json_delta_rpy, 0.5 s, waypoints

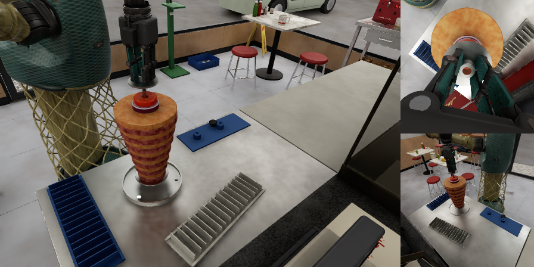R 678 -330 437, -1 0 -100, 100 1 -1, 23. Camera 1090 -872 744, -31 73 -60, 90 42 5

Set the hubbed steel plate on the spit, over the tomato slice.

{"arm": {"position": {"x": 0.0, "y": 0.5, "z": -7.2}, "grip": 0.00}}
